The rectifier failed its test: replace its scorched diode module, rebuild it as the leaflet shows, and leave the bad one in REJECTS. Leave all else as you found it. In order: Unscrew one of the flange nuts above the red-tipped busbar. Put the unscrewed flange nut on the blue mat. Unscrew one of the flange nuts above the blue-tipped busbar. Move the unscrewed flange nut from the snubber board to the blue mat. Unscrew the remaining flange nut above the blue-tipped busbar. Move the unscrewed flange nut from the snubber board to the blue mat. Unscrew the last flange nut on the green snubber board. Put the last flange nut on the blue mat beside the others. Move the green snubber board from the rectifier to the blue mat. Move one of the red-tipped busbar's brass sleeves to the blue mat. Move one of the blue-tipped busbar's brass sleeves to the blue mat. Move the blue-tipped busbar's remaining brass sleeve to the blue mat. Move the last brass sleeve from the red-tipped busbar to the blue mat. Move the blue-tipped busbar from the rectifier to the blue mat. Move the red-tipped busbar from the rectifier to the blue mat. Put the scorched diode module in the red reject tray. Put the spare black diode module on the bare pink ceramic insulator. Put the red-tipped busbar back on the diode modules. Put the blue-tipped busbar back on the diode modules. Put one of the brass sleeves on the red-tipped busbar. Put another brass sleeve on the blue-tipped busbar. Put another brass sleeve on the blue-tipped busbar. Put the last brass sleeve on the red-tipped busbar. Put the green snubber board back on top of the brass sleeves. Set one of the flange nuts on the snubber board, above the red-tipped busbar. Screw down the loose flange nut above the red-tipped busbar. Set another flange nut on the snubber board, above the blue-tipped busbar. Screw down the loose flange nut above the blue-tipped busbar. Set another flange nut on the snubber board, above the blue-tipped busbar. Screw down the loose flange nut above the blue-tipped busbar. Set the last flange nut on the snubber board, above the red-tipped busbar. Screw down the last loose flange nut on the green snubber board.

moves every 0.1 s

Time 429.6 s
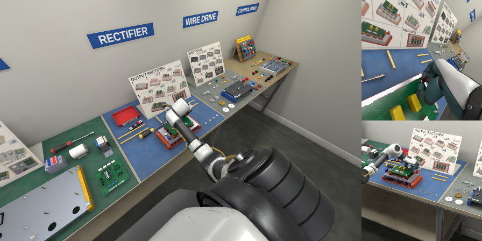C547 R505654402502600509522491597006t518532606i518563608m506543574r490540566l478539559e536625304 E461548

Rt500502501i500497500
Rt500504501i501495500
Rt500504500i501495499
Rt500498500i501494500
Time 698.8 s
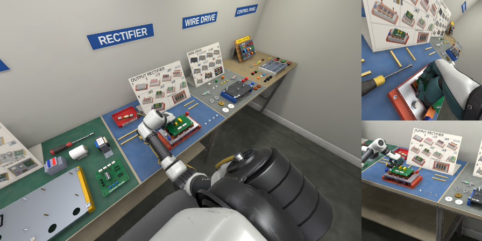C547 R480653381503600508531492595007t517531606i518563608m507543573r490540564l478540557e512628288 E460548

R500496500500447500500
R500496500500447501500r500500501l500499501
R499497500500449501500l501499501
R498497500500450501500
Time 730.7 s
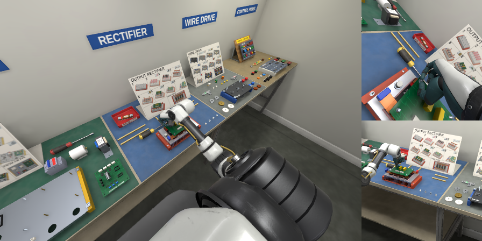C547 R479654382493600504417492555000t516536606i519557608m506543567r490540560l479540554e546623305 E460548

R501499499501548500500i499496498m500501499l499500500
R501499499500548499500m500500501r500501501l500500501
R501499499500548499500m500500502r500501502l500499502
R500499498501550499500m500500502
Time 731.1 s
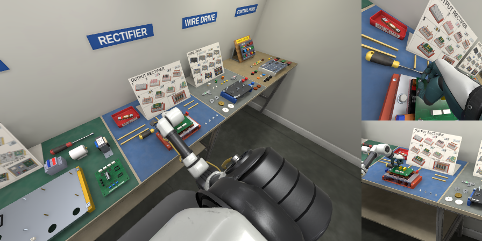C547 R480654382497600507471492595000t518535606i518556608m506543568r490541560l478540555e532630291 E460548

R500499497501553499500m500500502
R498499497500555499500
R497498498500548499500
R497498499501528499500
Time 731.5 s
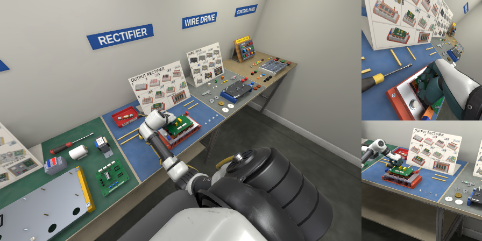C547 R481654381503600508540492591000t516535606i519555608m506543569r490542561l478540555e512628288 E460548

Rt503504499i501497499r500499501l501500501
hold
Rt503505498i501496498
Rt501503499i500498499
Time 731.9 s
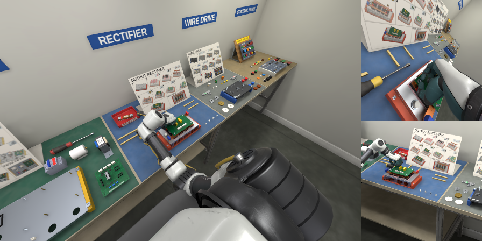C547 R481654381504600508542491590000t517535606i519555608m506543569r491541562l479540556e510627289 E460548

Rt500501500i500500499
Rt500498500i500502500
Rt500496500i499504500
Rt500495501i499504500
hold
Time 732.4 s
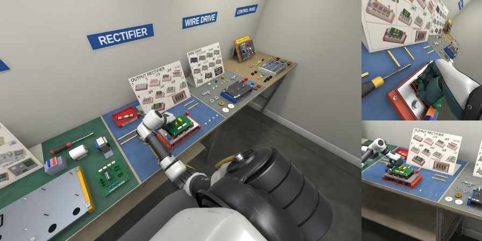C547 R481654381504600508542491590005t516531606i518559608m506543569r491541562l479540556e510627288 E460548

Rt501499500i500504500m500500501
Rt501502499m500500502r500500501l500500501
R500498499499492500500i500502500
R500497500499471500500m500500502r500500502l500500502
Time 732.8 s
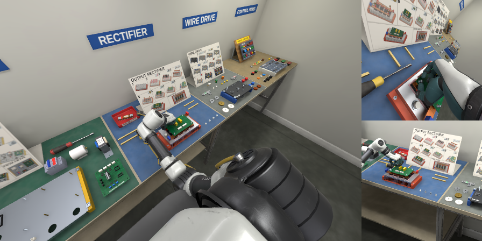C547 R481654381503600508539492592007t517532606i518563608m506543571r491541563l479540557e511628288 E460548

R500496500500453500500m500500502r500500502
R500496500501446501500
R500496500500447501500
R499497500500449501500m500500501r500500501l500499501
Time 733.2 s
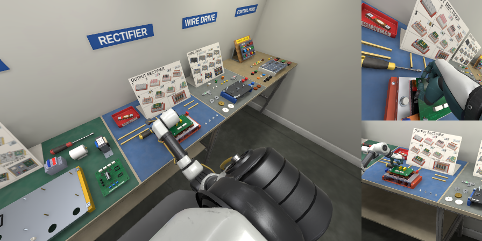C547 R480653382498600508470492595006t517532606i518563608m506543573r491541564l479540558e529630290 E460548

R498498500500451501500
R497498499500452501500m500500501
R497498499500452501500r499500501
R498499499499452501500
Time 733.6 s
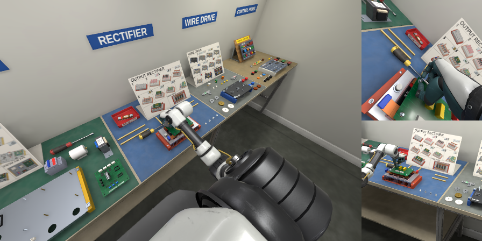C547 R479653382494600505416492554006t517532606i518563608m506543574r490540565l479539559e545624303 E460548

R498500499499450501500r500500501
R498499499499453501500
R498497499500471502500
R499497499500488502500
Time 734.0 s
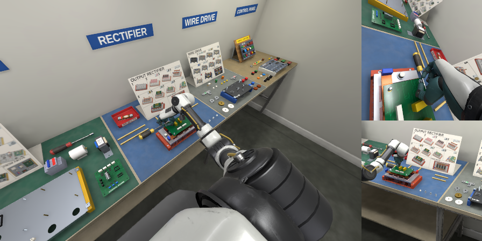C547 R478654381491600500400491497006t518532606i518563608m506543574r490540566l479539559e544617315 E460548

Rt500499501
hold
Rt499504501i500495500
hold
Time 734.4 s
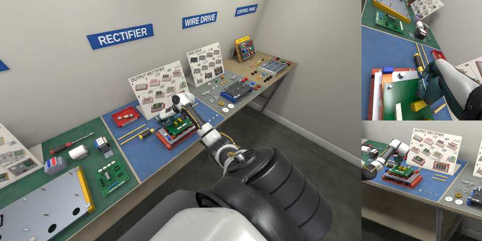C547 R479653382491600500401491495004t518534606i518562608m506543574r490540566l479539559e544616316 E460548

Rt499503500i500495500
Rt500497500i501494500
Rt500500498i501496498r500500499
Rt501505496i502493495m500500497r500500497l500501498
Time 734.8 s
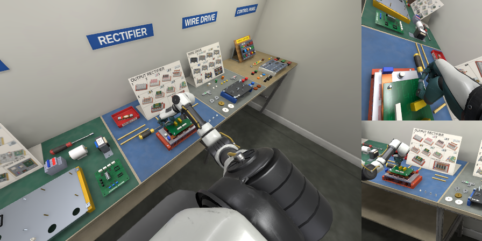C547 R479653382491600500401491495001t518534606i518557609m506543574r490540566l479539559e544616316 E460548

Rt501511494i502489492l501500497
Rt501509496i502491494m500500497r500500497l501501497
R500498498500505499500t500505498i501494496m500500497r500500497l501501498
R501499499500523499500t501506497i502493495m500500497l500500498
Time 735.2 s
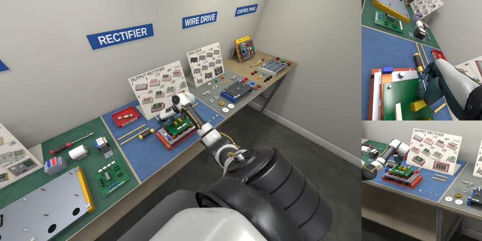C547 R479654382491600500400491498001t518535606i519558608m507543570r490540562l479540556e544616316 E460548

R501499498500541500500m500500497r500500497l500500498
R502499498500549500500t500504498i501495497m500500497l500500498
R501499498500549500500t500505497i501493496m500500497r500500497l500501498
R500499498501548500500t501507497i501492496m500500497l500501498
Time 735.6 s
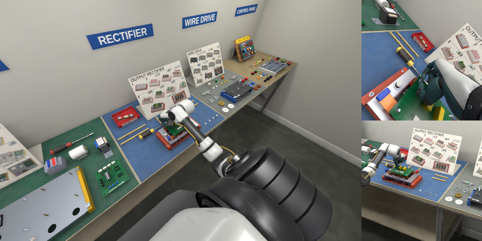C547 R479654382493600504418492557001t518535606i519558608m507543566r491540559l479540553e545625302 E460548

R500499498501547500500t501508496i501491495r499501498
R500499498501548499500t501510495i501490494m500501498l500501499
R500499498500550499500t501511494i502489493l500501499
R500499498500551499500m500501499r500501499
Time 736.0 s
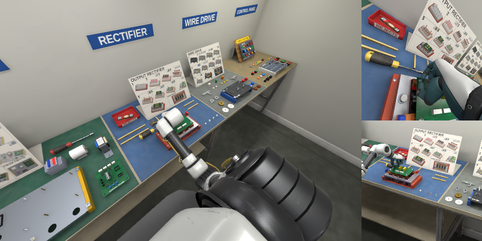C547 R480654382497600507473492596001t518535606i518557608m507544563r490541557l478541552e528631290 E460548

R499499499500554499500t501512494i502488493
R499499499501554498500r500501499
R499498499501537498500
R499498499500515499500
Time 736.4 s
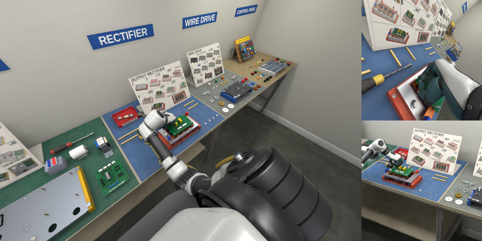C547 R481654381504600508540492591000t516535606i519556608m507545563r490542556l478542551e511628289 E460548

R499498500500503500500t503512494i502489494r500501499
hold
Rt503510495i502491495
Rt501504498i501497498
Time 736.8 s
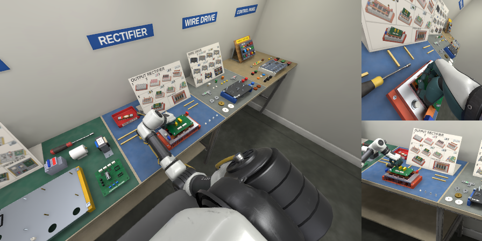C547 R481654381504600508542492590000t517535606i519556608m507545563r490543556l478542551e510627289 E460548

Rt500499500i500501500r500499500
Rt499496501i499503499
Rt500496501i499505500
hold
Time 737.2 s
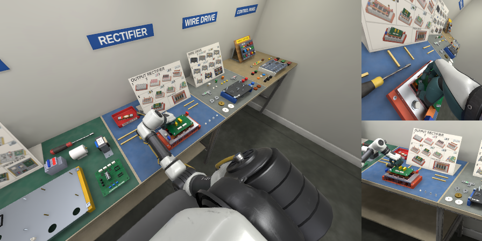C547 R481654381504600508542492590005t516532607i518559607m507545563r490542556l478542551e510627289 E460548

Rt500499499i499503500m500500501r500500501
hold
R500498499500498500500i500501500m500500502r500500501l500499501
R500497499500480500500t501501500i500501500m500499505r500498503
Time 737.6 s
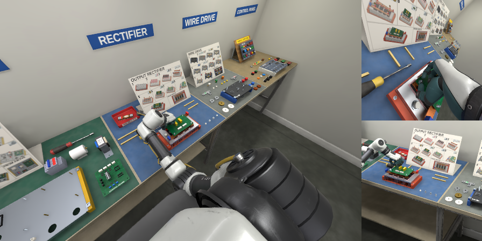C547 R481653381503600507539492592007t516531606i518562608m507545565r490542557l478541552e510627289 E460548

R500497500500458500500m500499507r500499506l501498505
R501497500500448500500m500499507r500500505l501499504
R500496500500447501500m500500505r500500503
R499497500500449501500r500500502l500500502
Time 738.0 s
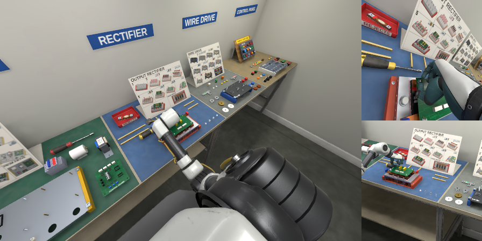C547 R480653382498600507468492595006t517532606i518562608m507543573r490541563l479540556e526631290 E460548

R498497500500450501500r500500502
R497498500500451501500m500500501r500500502l500500502
R498498499500452501500r500500502l500500502
R498498499499452501500
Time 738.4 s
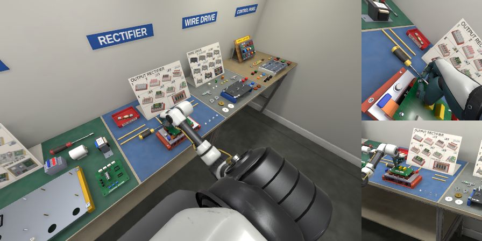C547 R479653382494600505415493552006t517532606i518562608m507543574r490541565l478540558e544625301 E460548

R498499499499451501500
R498500499499450502500l500500501
R498499499499463502500
R499497499500482502500
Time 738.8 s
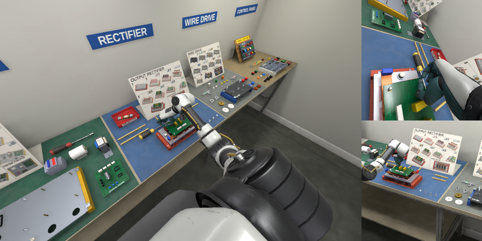C547 R478654381491600499400491497006t518532606i518562608m507543574r490541566l478539559e544617315 E460548

hold
hold
Rt499501501i500498500
Rt500504501i501495500
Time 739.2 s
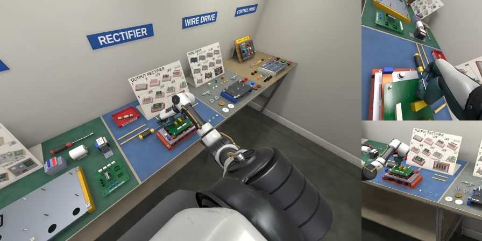C547 R479653381491600499401491495004t518534606i518561608m507543574r490541566l478539559e544616316 E460548

R500499499
Ri500495500
Rt500498499i500499499
Rt500501498i500497498m500500499r500500499l501500499
R500499499500501499500i501497498m500500498r500500498l501500498
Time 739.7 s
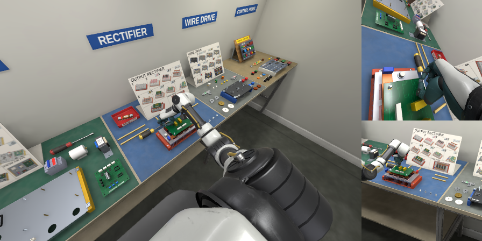C547 R479654381491600499401491495001t518535606i518558607m507543574r490541565l478539559e544616316 E460548

R500499499500515499500t500504498i501495498m500500497r500500497l500500497
R501499499500535499500t500504498m500500497r500500497
R502499498500547500500m500500497r500500497l500500498
R502499498501549500500
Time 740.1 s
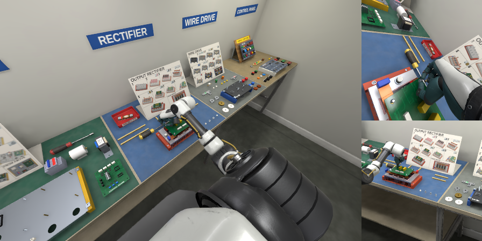C547 R479654382492600502407492535001t517535606i519558607m507543570r490541562l478540556e547621308 E460548

R501499498501548500500t501505498i501495498m500500498l501501499
R501499498500548500500t501506497i501494497r499501499l500501499
R501499498500548500500
R500499498501549499500t501503498i500497499
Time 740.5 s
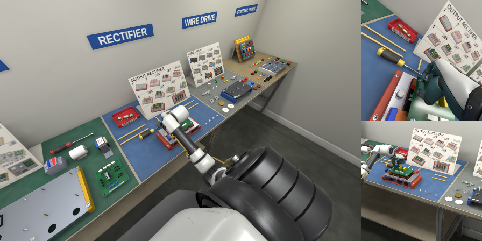C547 R480654382495600506450492586000t517535606i519556607m507543568r490541560l478541555e536630293 E460548

R499499498501551499500
R498499497500553499500
R498499497500556499500t501504498i500498500m500500501r500500501l501499501
R498498498501545498500
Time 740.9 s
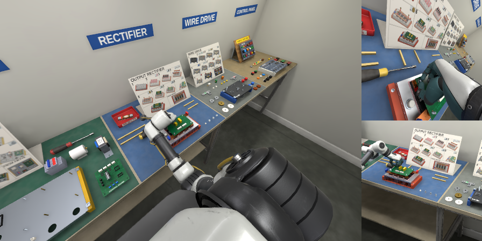C547 R481654381501600507524492597000t517535606i519555606m507543568r490541560l478540555e514629288 E460548

R498498499501523499500t502505498
R498498500i500499500
hold
hold
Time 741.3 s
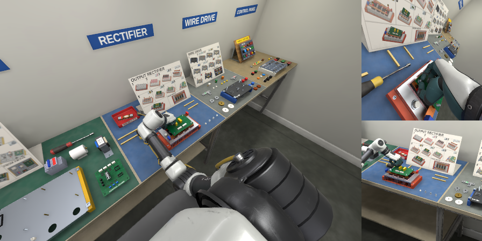C547 R481654381504600508543491590000t516535606i519555607m507543569r490541561l479540556e510627289 E460548

Rt501503499
Rt499500500i500499500
Rt500498500i500502500
Rt500496500i499504500
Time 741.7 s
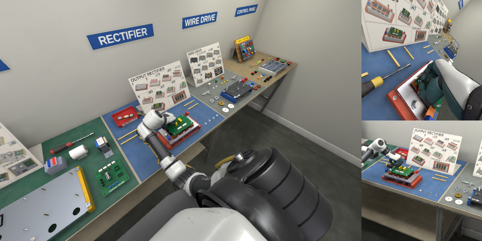C547 R481654381504600508543491590001t515534606i519556607m507543569r490541561l479540556e510627289 E460548

Rt501496500
Ri500503500
Rt501500500i500503500m500500501r500500501l500500501
Rm500500502r500500502
R500498499500488500500
